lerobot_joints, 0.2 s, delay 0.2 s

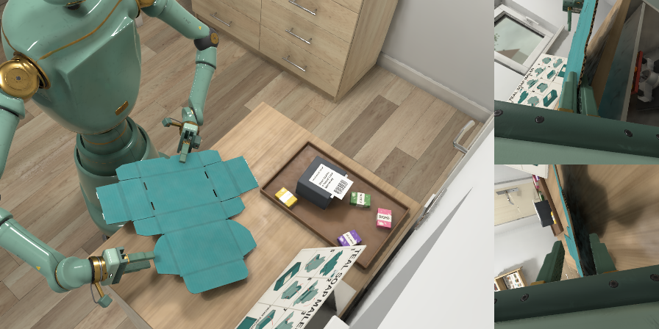R joints 58 64 -64 70 -46 58 -20, 582 -366 891, 49 76 -43, -20 -38 -90, 37. L joints 40 34 -86 94 -117 -36 98, 425 -26 825, 48 -87 12, -18 -23 -96, 3. Torso joints 289. Base. Camera 1039 -605 2061, -29 46 -84, 83 56 2
{"right_j1.pos": 57.8, "right_j2.pos": 64.4, "right_j3.pos": -64.3, "right_j4.pos": 70.3, "right_j5.pos": -46.5, "right_j6.pos": 58.2, "right_j7.pos": -19.8, "right_grip.pos": 34, "left_j1.pos": 40.4, "left_j2.pos": 33.7, "left_j3.pos": -86.1, "left_j4.pos": 94.1, "left_j5.pos": -116.7, "left_j6.pos": -35.9, "left_j7.pos": 98.3, "left_grip.pos": 2, "t1.pos": 289.2, "forward.pos": 0.0, "left.pos": 0.0, "turn_left.pos": 0.0}

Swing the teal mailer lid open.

{"right_j1.pos": 59.0, "right_j2.pos": 59.9, "right_j3.pos": -65.7, "right_j4.pos": 69.9, "right_j5.pos": -48.9, "right_j6.pos": 53.2, "right_j7.pos": -15.8, "right_grip.pos": 0, "left_j1.pos": 40.4, "left_j2.pos": 33.7, "left_j3.pos": -86.1, "left_j4.pos": 94.1, "left_j5.pos": -116.6, "left_j6.pos": -36.1, "left_j7.pos": 98.9, "left_grip.pos": 0, "t1.pos": 289.1, "forward.pos": 0.1, "left.pos": 0.1, "turn_left.pos": 0.0}
